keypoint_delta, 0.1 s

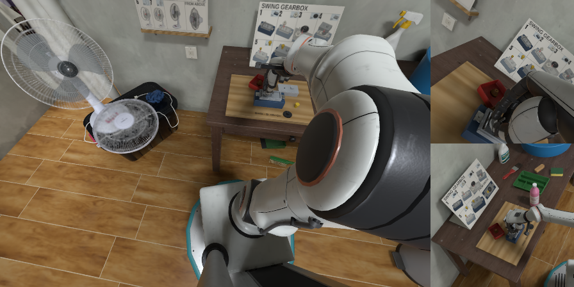R 242 488 574, 0 100 8, 14 -8 99, 2, tips 21 55 176, 34 78 178, 9 80 177, -14 61 80, -31 60 72. Camera 1307, 0 86 51, 100 0 0

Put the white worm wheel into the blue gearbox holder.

R499503500501499504500500496t502511497i498493497m500494497r500500500l501499500
